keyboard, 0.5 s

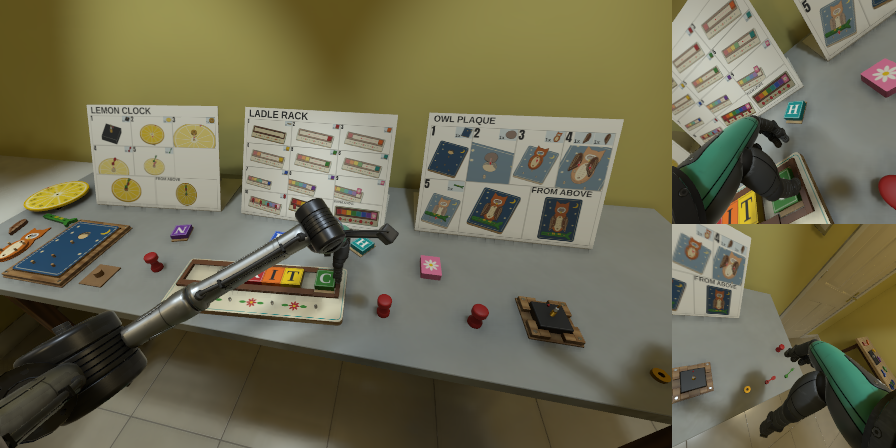R 474 225 183, 0 100 -1, 84 1 54, 96, tips 15 -12 123, 21 106 124, 4 106 125, -13 107 122, -28 104 102. L -4 454 411, 0 100 -1, -11 -1 -99, 57, tips 15 -11 124, 24 -83 126, 7 -82 125, -10 -40 66, -22 -39 59. Base. Head 11 32. Camera 494, -2 63 77, 100 3 0

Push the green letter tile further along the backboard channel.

L> a65 f1 w9
